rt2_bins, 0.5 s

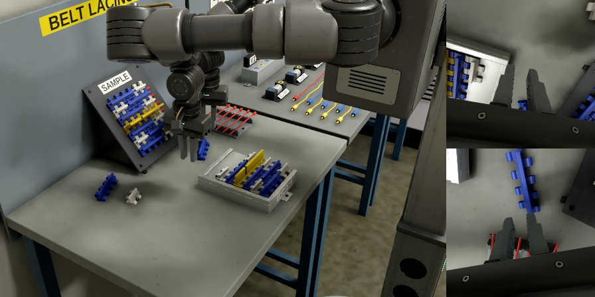R 535 -12 77, 0 0 -100, 91 41 0, 18. L 462 190 104, 0 0 -100, 99 10 0, 18. Base. Camera -181 1057 815, 44 -71 -54, -85 -53 0

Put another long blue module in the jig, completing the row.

0 128 152 118 128 128 128 214 223 193 115 128 128 160 214 128 128 128
